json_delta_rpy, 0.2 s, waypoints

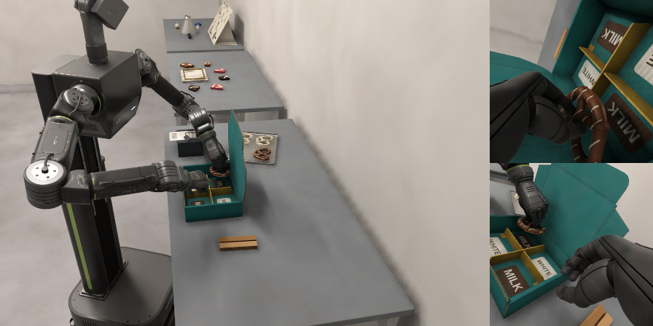R 443 -198 167, -9 32 -94, 60 77 21, 14, tips 13 26 105, 20 52 105, 6 52 105, -8 34 56, -18 33 50. L 452 61 89, 38 18 -91, -42 91 0, 5, tips 13 -26 105, 13 -51 105, 5 -37 57, -8 -35 51, -18 -34 46. Base. Camera 805 -1187 945, -17 82 -54, 97 22 3

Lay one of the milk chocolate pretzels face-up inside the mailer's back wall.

{"right": {"position": {"x": -0.1, "y": 0.0, "z": 0.0}, "rotation": {"roll": -0.1, "pitch": 0.0, "yaw": 0.0}, "grip": 0.16, "thumb": {"thumb_x": 0.0, "thumb_y": -0.4, "thumb_z": 0.0}, "index": {"index_x": 0.0, "index_y": 0.1, "index_z": 0.0}, "middle": {"middle_x": 0.0, "middle_y": 0.1, "middle_z": 0.0}, "ring": {"ring_x": 0.0, "ring_y": 0.0, "ring_z": -0.3}, "little": {"little_x": 0.3, "little_y": 0.0, "little_z": 0.0}}, "left": {"position": {"x": 1.3, "y": 0.4, "z": -28.5}, "rotation": {"roll": 1.1, "pitch": 0.2, "yaw": -1.5}, "grip": 0.00, "thumb": {"thumb_x": 0.6, "thumb_y": -4.9, "thumb_z": -1.1}, "index": {"index_x": 0.5, "index_y": 4.8, "index_z": -1.3}, "middle": {"middle_x": 0.0, "middle_y": 0.0, "middle_z": 0.2}, "little": {"little_x": 0.3, "little_y": 0.0, "little_z": 0.1}}}
